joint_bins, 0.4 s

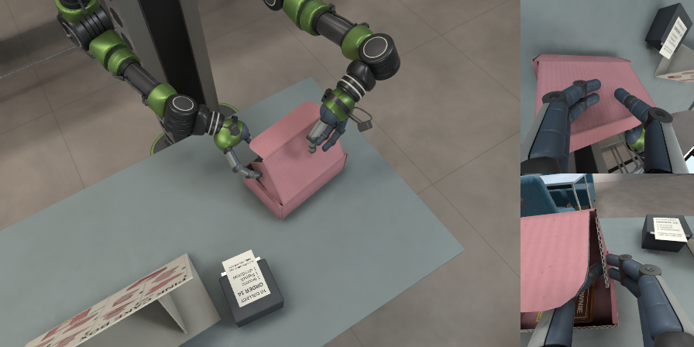R joints -7 -19 101 67 -38 32, 530 -119 141, 89 1 -45, 1 -100 -1, 0, tips 0 -9 144, 12 5 145, -12 7 145. L joints -5 22 79 64 -89 102, 599 13 208, 0 -42 -91, 1 -91 42, 20, tips 0 19 146, 12 -17 146, -12 -18 147. Torso joints 728. Base. Camera 927 -395 1004, -40 28 -87, 64 77 -4

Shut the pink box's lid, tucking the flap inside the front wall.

128 128 128 128 128 128 8 128 118 131 128 139 132 128 136 131 128 120 136 128 129 128 40 128 128 128 128 128 128 128 128 128 128 128 128 128
